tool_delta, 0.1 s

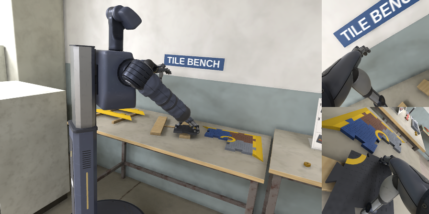R 205 500 1388, 3 100 4, 93 -2 -36, 96, tips 16 -29 114, 21 118 117, 4 121 116, -12 125 108, -28 111 97. L 50 209 1654, 37 87 33, -42 48 -77, 96, tips 15 36 107, 21 -130 107, 4 -130 109, -12 -131 104, -31 -125 83. Base. Camera 530, 2 24 97, 100 -6 0

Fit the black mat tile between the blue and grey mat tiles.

R501501487500500500500t498520508i500479507m500486504r500497501 L500500499500500500500t500500500m500500500r500500500l500500500 B500500500
